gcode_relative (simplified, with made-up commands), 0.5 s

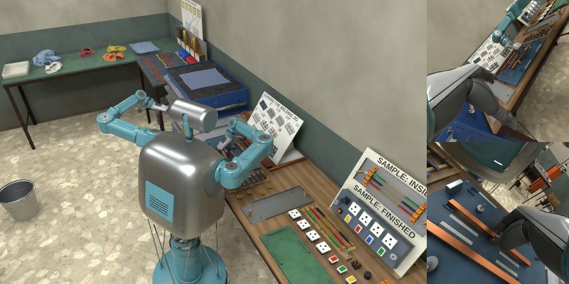R 454 46 29, 14 -7 -99, -85 51 -15, 6, tips 15 37 124, 20 57 125, 5 58 125. L 386 439 180, 15 -21 -97, -56 79 -26, 96, tips 15 12 123, 21 -106 124, 4 -106 125. Base. Camera -764 -845 1198, 64 51 -57, 61 -79 -4

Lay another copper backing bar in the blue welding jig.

T1 G91 G1 X2.4 Y0.2 Z-2.4 A4.6 B8.4 C0.4 S0.0
